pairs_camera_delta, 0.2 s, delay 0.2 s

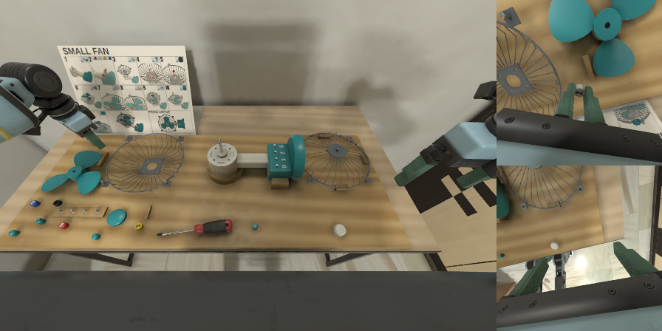R 351 27 334, 0 57 82, 100 2 -1, 110. L -483 -71 569, 1 58 82, -85 -43 31, 16. Base. Head 0 55. Camera 513, 0 -58 -82

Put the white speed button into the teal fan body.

R: position x=+0 y=+0 z=+0 | L: position x=+102 y=-3 z=-32 rotation rx=-0.4 ry=+14.6 rz=+20.7 grip=-16 | base forward=+0 left=+0 turn_left=+0.0
